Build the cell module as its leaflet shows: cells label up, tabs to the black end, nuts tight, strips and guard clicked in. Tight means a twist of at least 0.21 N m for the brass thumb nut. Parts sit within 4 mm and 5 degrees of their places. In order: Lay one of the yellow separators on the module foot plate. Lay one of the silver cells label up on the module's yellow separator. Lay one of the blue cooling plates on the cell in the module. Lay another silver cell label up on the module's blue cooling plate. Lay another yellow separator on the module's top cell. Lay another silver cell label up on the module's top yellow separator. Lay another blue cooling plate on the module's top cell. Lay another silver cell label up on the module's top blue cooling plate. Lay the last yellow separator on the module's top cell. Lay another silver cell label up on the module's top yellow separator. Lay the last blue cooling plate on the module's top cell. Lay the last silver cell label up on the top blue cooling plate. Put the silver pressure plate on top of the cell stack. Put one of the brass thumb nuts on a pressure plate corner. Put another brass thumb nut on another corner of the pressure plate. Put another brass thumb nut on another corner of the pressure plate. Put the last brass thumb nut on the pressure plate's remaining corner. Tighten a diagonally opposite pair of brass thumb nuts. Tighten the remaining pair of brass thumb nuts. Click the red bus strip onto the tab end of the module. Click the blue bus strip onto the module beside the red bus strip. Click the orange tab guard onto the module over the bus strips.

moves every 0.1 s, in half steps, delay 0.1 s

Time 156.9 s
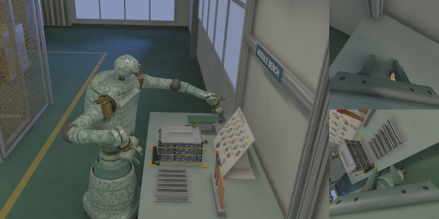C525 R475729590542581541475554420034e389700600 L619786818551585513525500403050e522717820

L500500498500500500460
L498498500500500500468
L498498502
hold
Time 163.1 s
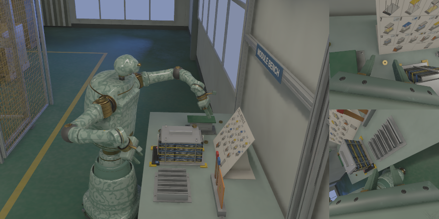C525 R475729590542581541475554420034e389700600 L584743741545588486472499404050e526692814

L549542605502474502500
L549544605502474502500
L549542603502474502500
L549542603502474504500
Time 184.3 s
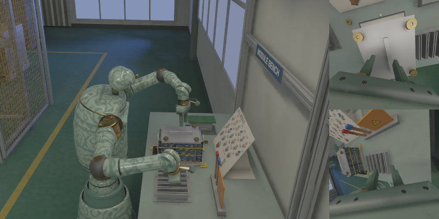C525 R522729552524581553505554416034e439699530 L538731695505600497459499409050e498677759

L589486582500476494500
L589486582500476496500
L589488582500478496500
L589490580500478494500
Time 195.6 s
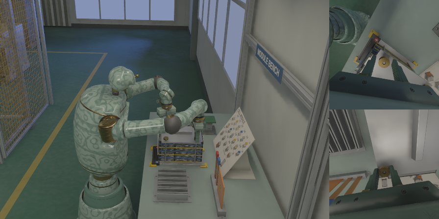C525 R552745666500600500514500599027e513688605 L507745706500600500598500518045e492696777

R500500498500618498500 L500498500500618500500
R500500498500618500500 L500498500500616498500
R500500498500618500500e502520498 L500498500500616498500
R500500498500618498500 L498498500502618500473
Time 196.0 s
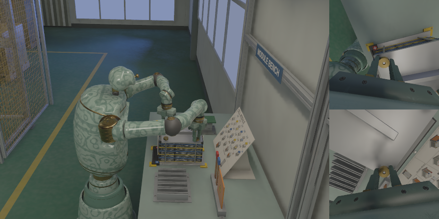C525 R552745666500600500586500550027e513691604 L507745706500600500576500435028e491691777

R500500498500618500500 L498498500502618498500
R500500498500616500500 L498498500500618498500
R500500498498616498500e500520498 L498498500500616500500
R500500498498616500500 L496498500500616500500
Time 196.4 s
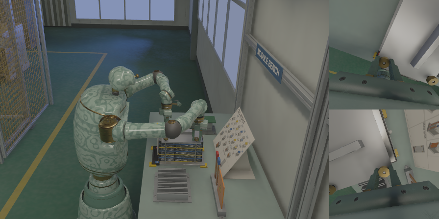C525 R552745666500600500593500464027e514695604 L507745706500600500496500400027e490686777

R500500498500618500500 L496498500500618500500e494472500
R500500498500618498500 L498498502502618500500
R498498498498616500500 L498498502502616498500
R498498498498618500500e500524504 L498498502500616498500
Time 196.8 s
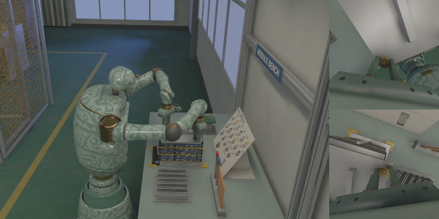C525 R552745666500600500530500405027e514699605 L507745706500600500419500441027e490681776

R498498498498618500500 L498498502500616498500
R498498498500618500500 L498498502502618498500
R498498498498616500500e500504502 L498498502502616498500
R498498498498616500500e500496500 L498498502502618498500
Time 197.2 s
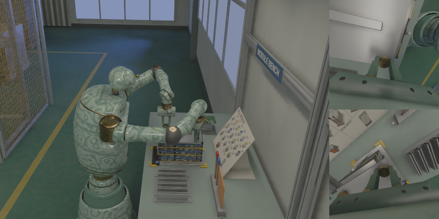C525 R552745665500600500444500417027e514703605 L507745706500600500403500526027e489678776

R498498498498616500500e500494500 L500498502502618498500
R498498498498616500500e500496500 L500498502500616498500
R498498498498618500500e500498500 L500498502500616498500
R498498498498618500500e500496500 L500498502500618498500
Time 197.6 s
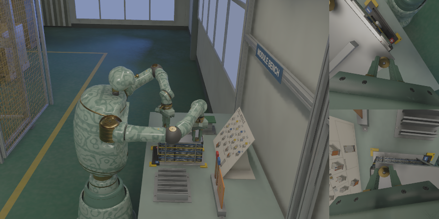C525 R552745665500600500400500492027e514703605 L507745706499600500460500592027e488675775

R498498498498618500500 L500498500500618498500
R498498498498616500500e500502502 L500496500500618498500
R498498498500608500500 L500496500500610498500
R498498498500568500500 L500496500500568498500
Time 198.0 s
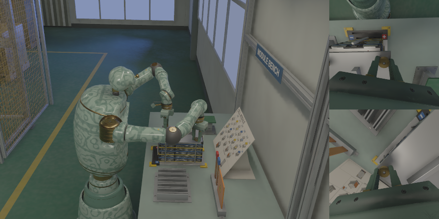C525 R552745665500600500429500571027e514704605 L507746706499600500545500589027e488672774

R498498498500524500500 L500496500500522498500
hold
hold
R498498498500448500511 L500496500500450498511
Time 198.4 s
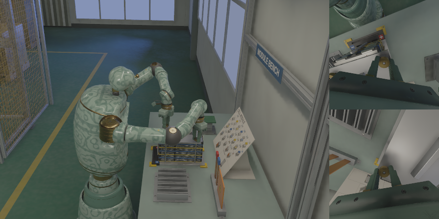C525 R552745665500600500438500578027e514705606 L507746706499600500554500584027e488672774

R498498498500398500500 L500496500500400498500
R498498498500384500500 L498498500500384500500
R500498500500382500500 L498500500498382500500
R500498500498382500500 L500500500498384500500
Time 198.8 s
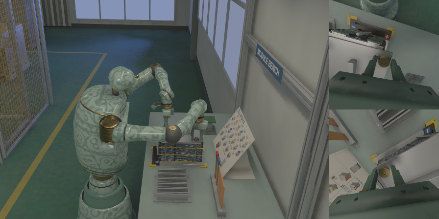C525 R552745665500600500400500507038e514700604 L507745706500600500474500597038e488675775

R498498500500384500500 L500500500500384500500e502506502
R498498500500384500500 L498500500500384500500
R500498500500384500500 L498500498500384500500
R500498500500384500500 L498500500500382500500
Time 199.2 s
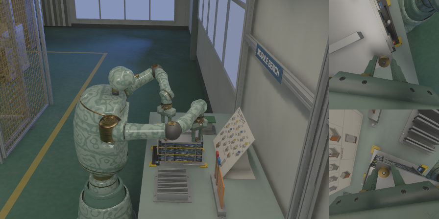C525 R552745665500600500432500427038e514694604 L507745706500600500409500541038e489677775

R498498500500384500500 L500498500500382500500
R498498500500384500500 L498498500498384500500
R500498500500382500500 L498498500500384500500
R500498500500382500500e500492500 L498500500500382500500
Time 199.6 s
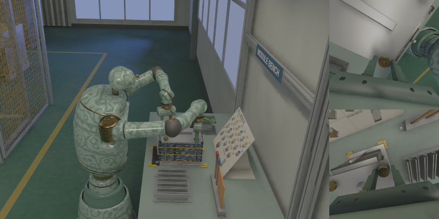C525 R552745665501600500516499401038e513690604 L507745707499600500411500453038e489681776

R498498500500384500500 L500500500500384498500
R500498500500384500500 L498500500500384500500e502512502
R500498500500384500500 L498498500500384500500
R498500500500382502500 L498500500500382500500
